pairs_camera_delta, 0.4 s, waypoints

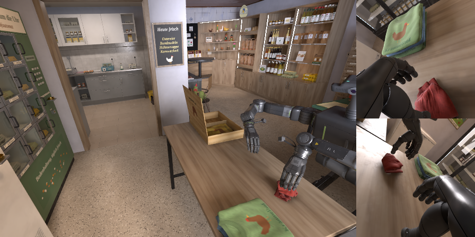R 477 194 1049, 2 99 12, -11 12 -99, 62, tips 15 8 124, 21 85 125, 4 85 125, -12 86 121, -28 88 109. L 539 311 830, 5 91 41, 75 -31 58, 70, tips 15 -5 124, 21 -89 126, 4 -89 125, -12 -90 121, -28 -91 108. Base. Camera 1543, -6 -91 -42

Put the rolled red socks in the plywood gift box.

R: position x=+0 y=+0 z=+0 grip=-1 thumb thumb_x=+0 thumb_y=-1 thumb_z=+0 index index_x=+0 index_y=-1 index_z=+0 middle middle_x=+0 middle_y=+0 middle_z=+0 ring ring_x=+0 ring_y=+0 ring_z=+0 little little_x=+0 little_y=+0 little_z=+0 | L: position x=+11 y=+49 z=+32 rotation rx=-4.5 ry=-4.8 rz=+2.9 grip=+12 thumb thumb_x=+0 thumb_y=+6 thumb_z=+0 index index_x=+0 index_y=-6 index_z=+0 middle middle_x=+0 middle_y=-6 middle_z=+0 ring ring_x=+0 ring_y=-6 ring_z=+0 little little_x=+0 little_y=-4 little_z=-2 | base forward=+0 left=+0 turn_left=+0.0
